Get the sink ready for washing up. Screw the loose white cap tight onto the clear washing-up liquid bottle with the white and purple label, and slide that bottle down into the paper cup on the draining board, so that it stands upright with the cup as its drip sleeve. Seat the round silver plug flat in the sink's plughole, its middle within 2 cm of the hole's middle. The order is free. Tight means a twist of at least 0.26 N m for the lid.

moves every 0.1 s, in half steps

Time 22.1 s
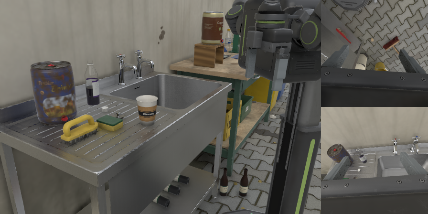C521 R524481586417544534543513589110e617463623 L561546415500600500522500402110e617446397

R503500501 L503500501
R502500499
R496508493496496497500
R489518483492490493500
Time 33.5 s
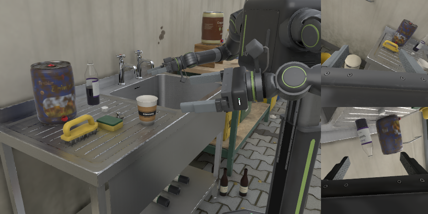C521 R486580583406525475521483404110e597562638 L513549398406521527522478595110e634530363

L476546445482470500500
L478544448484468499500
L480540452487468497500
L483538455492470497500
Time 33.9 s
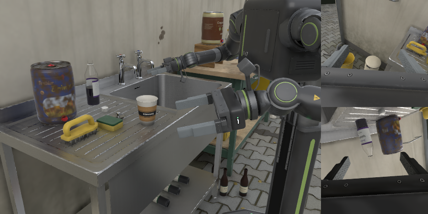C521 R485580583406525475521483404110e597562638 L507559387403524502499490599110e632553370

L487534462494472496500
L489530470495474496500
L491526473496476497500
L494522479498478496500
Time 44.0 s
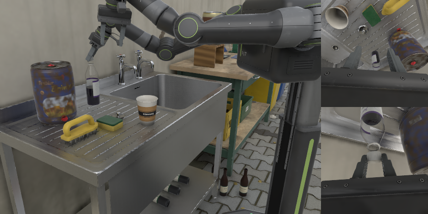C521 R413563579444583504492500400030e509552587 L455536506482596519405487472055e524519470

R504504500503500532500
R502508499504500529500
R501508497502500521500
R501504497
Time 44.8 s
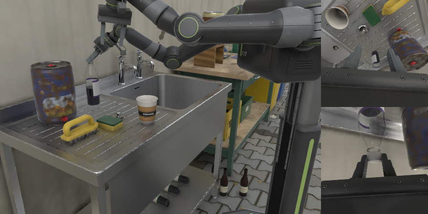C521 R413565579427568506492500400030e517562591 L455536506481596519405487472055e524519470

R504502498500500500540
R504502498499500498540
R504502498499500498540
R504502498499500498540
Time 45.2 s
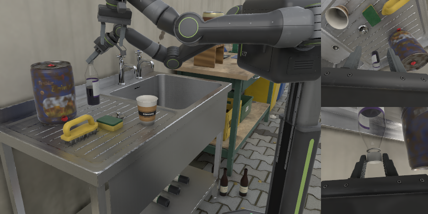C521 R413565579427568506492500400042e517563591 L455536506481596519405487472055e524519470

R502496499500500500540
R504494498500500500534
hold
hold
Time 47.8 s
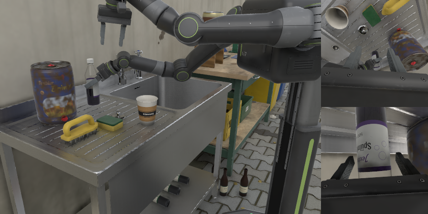C521 R411594579419558506492500400086e528577587 L455536506482596519405487472055e524519470

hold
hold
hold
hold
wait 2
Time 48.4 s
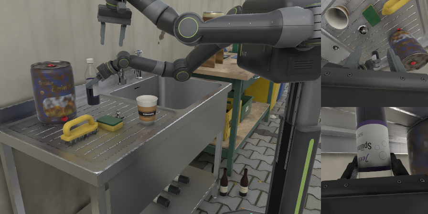C521 R411594579419558506492500400062e527577587 L455536506482596519405487472055e524519470

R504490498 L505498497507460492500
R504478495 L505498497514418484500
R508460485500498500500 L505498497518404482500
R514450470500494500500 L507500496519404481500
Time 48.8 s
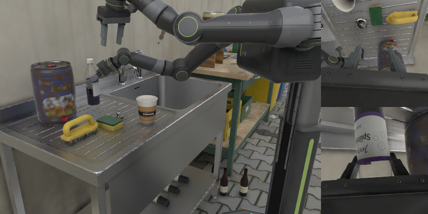C521 R412589577419558505493500400064e527577588 L454536506482597518435502424055e524518470

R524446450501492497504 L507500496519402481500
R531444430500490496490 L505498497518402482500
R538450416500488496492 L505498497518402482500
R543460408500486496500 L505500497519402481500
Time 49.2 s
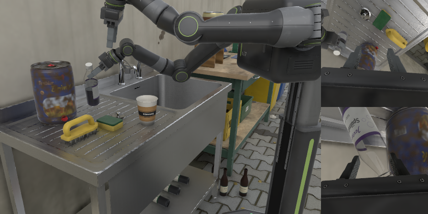C521 R419578562420560499502500400065e526577583 L454536506482597518505519402055e524518470

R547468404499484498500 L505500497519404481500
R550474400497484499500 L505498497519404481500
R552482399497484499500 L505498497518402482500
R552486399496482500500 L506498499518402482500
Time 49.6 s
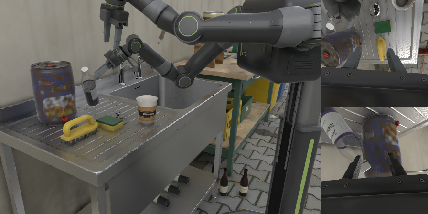C521 R429573540421561488514498401057e528582572 L454536506482597518571526435055e524518470

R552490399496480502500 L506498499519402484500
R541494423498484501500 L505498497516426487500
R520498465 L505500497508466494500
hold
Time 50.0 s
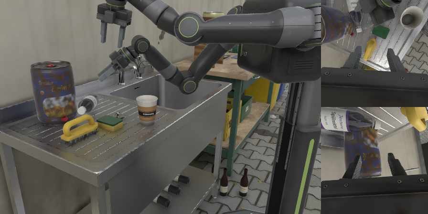C521 R436573527423560480523497403057e531586561 L455536506482596519594523473055e524518470

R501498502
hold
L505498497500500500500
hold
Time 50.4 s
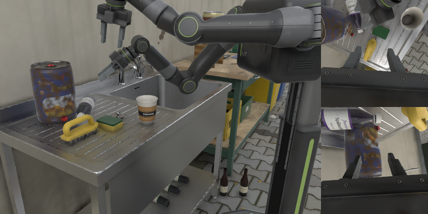C521 R436573528423560480523497403057e531586561 L454536506482597519594523473055e524518470

hold
R503500501503498501521 L505498497506470495500
R502502504506494499500 L505500497511438487500
R500508509513488498500 L506500499513426486500
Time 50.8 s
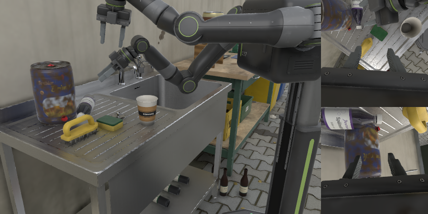C521 R436573528423561480525499403057e531585562 L455536506482597519598519496055e524518470

R497512511519482497500 L506498499513426486500
R492516515522480495500 L505498497515426486500
R489518517527476495500 L503498496513432486500
R488522520527474495500 L504500495508458494500
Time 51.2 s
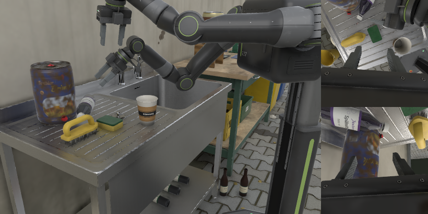C521 R433578532429567479542516411078e528583566 L454536506482597519585506553055e524518470

R488522520526474493500 L505498497504486498500
R488524520526476493500
R486524521527476495500 L505498497500500500500
R487522523527474495500
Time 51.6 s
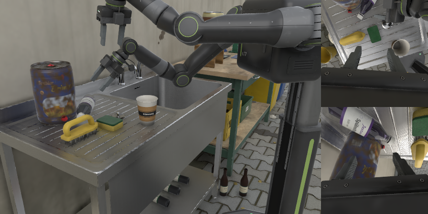C521 R430583537435574480557529423078e525580570 L454536506482597519583505555055e524518470

R489522522526474493500
R489522522526474493500 L506498499
R487522523527474495500
R488522524525474496500
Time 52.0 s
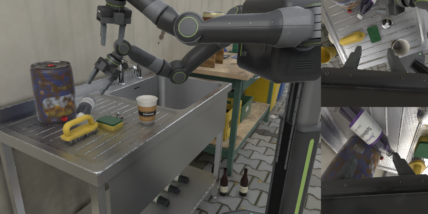C521 R426588542443580483572539443078e521576571 L454536506482597519583505555055e524518470

R488522524524474494500
R487520523526474493500
R490520523526474493500
R490520523525474496500
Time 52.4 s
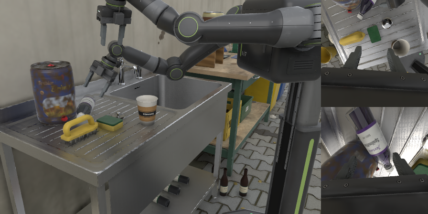C521 R423594548450586488584545470078e518572572 L454536506482597519583505555055e524518470

R489522526525474496500
R489520526526474493500
R490520523526474493500
R490518521522478495500
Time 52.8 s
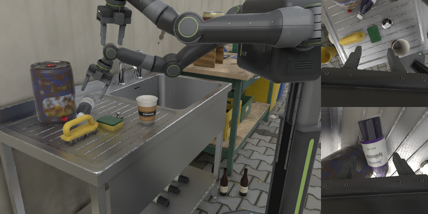C521 R419599554456590496590544496078e515568571 L454536506482597519583505555055e524518470

R493514517518480495500
R497508513513486498500
R499502507509492500500
R502500504504496500500
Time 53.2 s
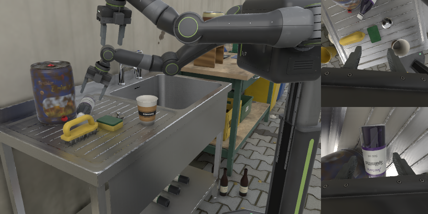C521 R418601556457590500590542509078e513565570 L454536506482597519583505555055e524518470

hold
hold
hold
R499508498
R495520498500502500500
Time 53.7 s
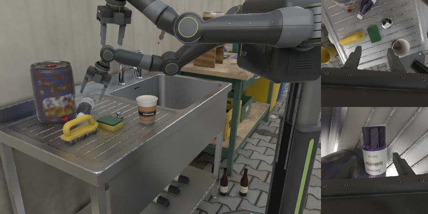C521 R417602557458591499590542509078e513565569 L455536506482597519583505555055e524518470

R486532498
R481540498500504500500
R486538498
R490528498
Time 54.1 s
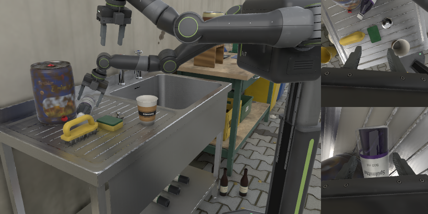C521 R413611556458591500591542506078e510561566 L454536506482597519583505555055e524518470

R495516498
R499506498
hold
hold
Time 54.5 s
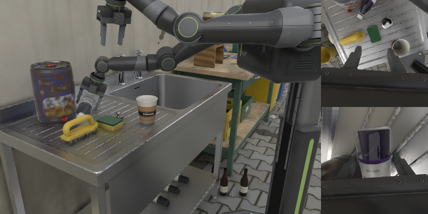C521 R411614556458591500590542507078e508559564 L455536506482597519583505555055e524518470

R506496499500500500478
hold
hold
hold
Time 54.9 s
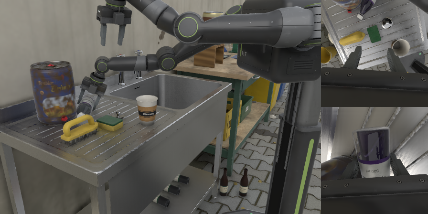C521 R411614557458591500591542507063e508559564 L454536506482597519583505555055e524518470

hold
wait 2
R506494499501500502504
hold
hold
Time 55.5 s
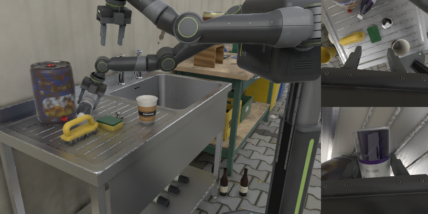C521 R411614557458591500590542507063e508559564 L454536506482597519583505555055e524518470

hold
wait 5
R508494498
hold
hold
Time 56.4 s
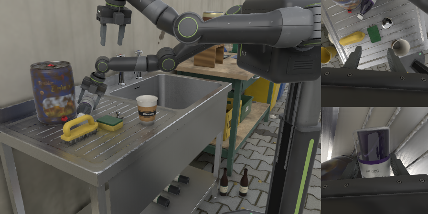C521 R411614557458591501590542507063e509560565 L454536506482597519583505555055e524518470

R511488499
R517480498
R525470496497500499500
R532462492493498499500
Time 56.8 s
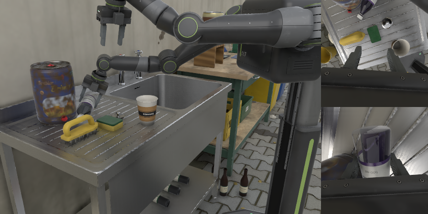C521 R414611556458591500590542506062e511563566 L454536506482597519583505555055e524518470

R540458482486496498504
R544458473479494499500
R540460464472494499500
R538464456465492498500
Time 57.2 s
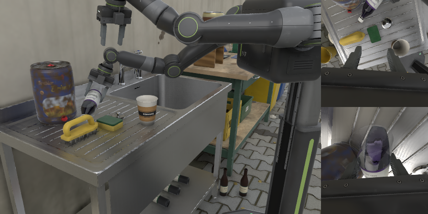C521 R422603551459590486591542504062e516569573 L455536506482597519583505555055e524518470

R532466452462494500500
R527470452462496501500
R525472451462496501500
R525474451461496502500
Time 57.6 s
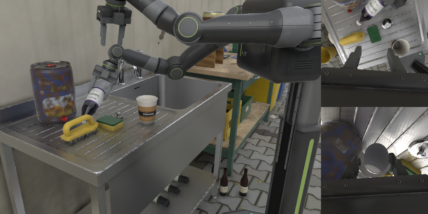C521 R427598543460584464591542497062e519572577 L454536506482597519583505555055e524518470

R523474452461498502500
R524474454461498502500
R525472456461498502500
R525474458461500502500
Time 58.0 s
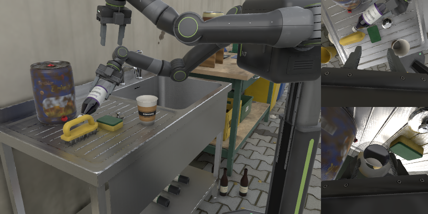C521 R432593533460570440591540487062e524576581 L454536506482597519583505555055e524518470

R525474458463500503500
R525474458463500503500
R525476458461500502500
R525476460461500502500
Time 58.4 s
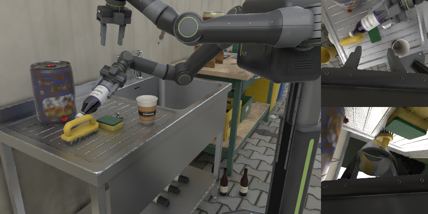C521 R437588524459550423590536476062e530581582 L454536506482597519583505555055e524518470

R526478462463500503500
R528480463465500502500
R526484467467500501500
R520486474471500501500
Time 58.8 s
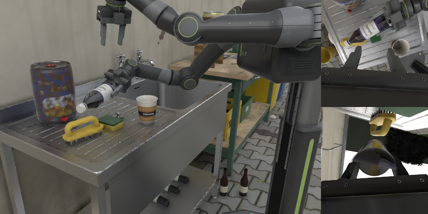C521 R442584515459524412590528466062e535587580 L455536506482597519583505555055e524518470

R515490481479502502500
R510492488487502502500
R508496494494500501500
hold
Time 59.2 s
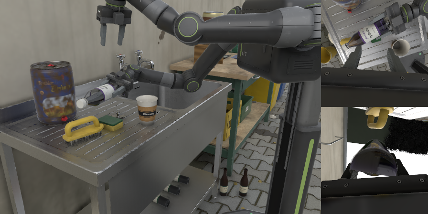C521 R444583512458514410589524462062e538589578 L454536506482597519583505555055e524518470

R504496498
hold
hold
hold
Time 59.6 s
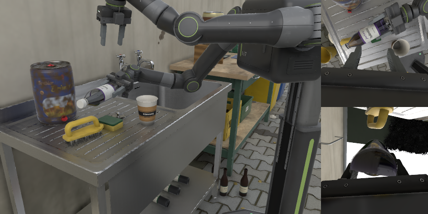C521 R444583512458514410589524462062e538589578 L454536506482597519583505555055e524518470

hold
R501498497498500501500
hold
hold
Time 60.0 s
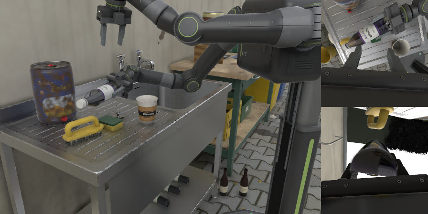C521 R444583512458514410589524462062e538589578 L454536506482597519583505555055e524518470

hold
R500486509500500500500
R492478524504498498500
R483474549508498494500
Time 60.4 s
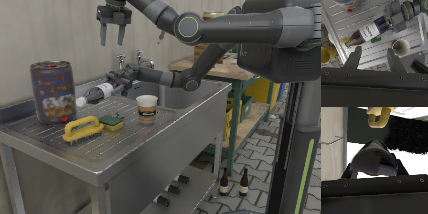C521 R443581515459515410590524463062e536587580 L455536506482597519583505555055e524518470

R474478572512498492500
R469488588516498487500
R471502596520496483500 L505498497
R480514600524496481500
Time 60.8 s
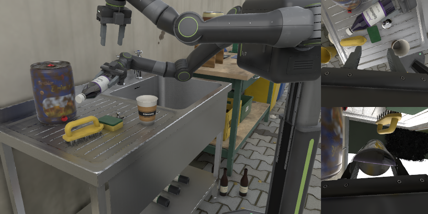C521 R436580533463531412593519468062e528576591 L454536506482597519583505555055e524518470

R490522602525494483500
R500530601527494482500
R508534595526492480500
R514538580522492482500
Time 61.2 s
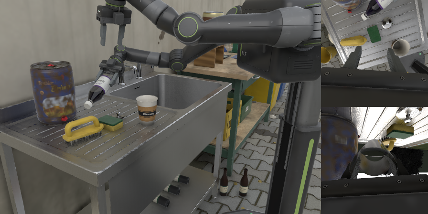C521 R434587556474553419597510476062e522565598 L454536506482597519583505555055e524518470

R516540562518494486500
R515540537514498493500
R510538520512500496500
R508542516512500496500
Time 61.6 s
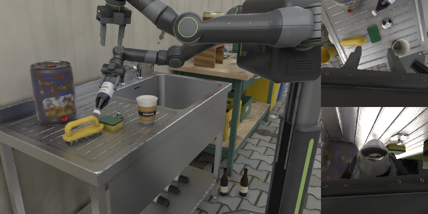C521 R436597566481564426598506480062e521563599 L454536506482597519583505555055e524518470

R509546518516500496500
R510550520522502495500
R508550520524502494500
R507542519522502495500
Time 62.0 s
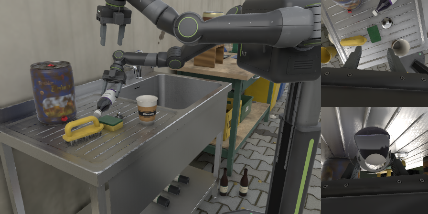C521 R437608571483575436598505480062e520564597 L454536506482597519583505555055e524518470

R507532514523500497500
R508522507519500497500
R507518505514500497519
R507518505509500495500
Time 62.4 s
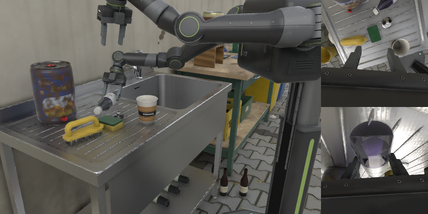C521 R437612573483582446598507480062e520564595 L455535505482596519583505555055e524518470

hold
hold
R504500498
hold
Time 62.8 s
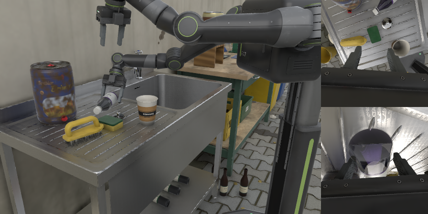C521 R437614574485583447598505480081e520564595 L454536506482597519583505555055e524518470

R507492496503500501500
R505494497505502502500
R504498498512502501500
R504500498520502499500
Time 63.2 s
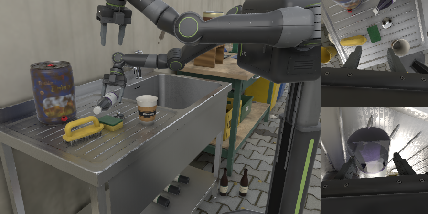C521 R438614574484586451598506480081e520565595 L455536506482597519583505555055e524518470

R503500496527502500500
R501500493531502500500
R502500490536502500500
R500498487536504500500
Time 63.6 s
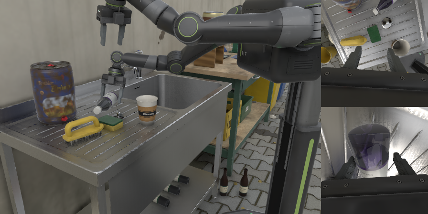C521 R437615573484594469597510480081e520568590 L454536506482597519583505555055e524518470

R499498485536504500500
R498498483534504501500
R500500482534506501500
R501500484535506498500
